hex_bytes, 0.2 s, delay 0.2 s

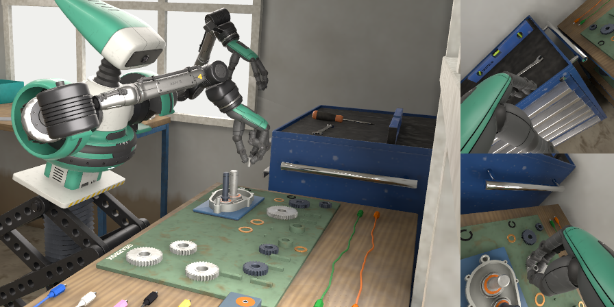R 59 288 1195, 0 100 0, 97 0 26, 1, tips 15 37 123, 23 53 125, 6 54 125, -10 42 58, -22 41 52. L 49 156 1608, 0 100 0, -92 0 39, 96, tips 15 12 123, 21 -106 124, 4 -106 125, -13 -107 122, -28 -104 102. Base. Camera 422, 1 23 97, 100 -5 0

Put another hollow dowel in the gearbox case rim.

8E681094480C80D804FFF8008008008008008008008008008017FE80E7FC7FF80E800800800800800800000800800800800800800800800800800800800800800800800800800
